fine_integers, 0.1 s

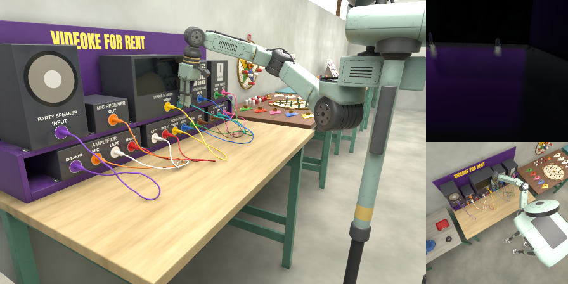R 786 46 174, 17 0 -99, 1 -100 0, 12. Base. Camera 102 976 369, 49 -82 -31, -86 -52 1
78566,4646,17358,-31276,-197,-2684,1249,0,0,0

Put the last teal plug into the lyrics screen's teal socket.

78438,4560,17459,-31279,-193,-2679,3769,-10,-2,-1
